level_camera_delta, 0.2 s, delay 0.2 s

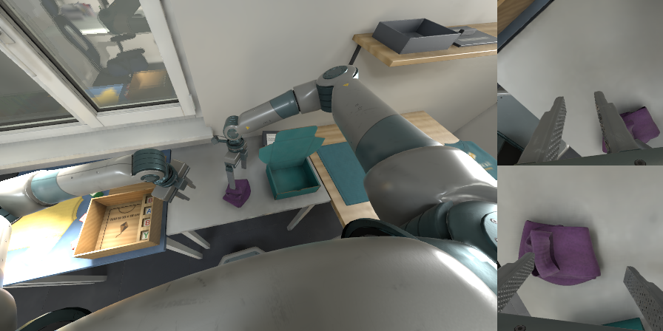R -46 676 392, 3 98 -21, 36 18 91, 123. L -236 607 277, 6 98 16, 36 -17 92, 40. Base. Head -15 56. Camera 747, 0 83 56, 100 0 0

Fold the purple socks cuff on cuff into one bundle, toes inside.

R505491502503457505500 L500500500 B500500500
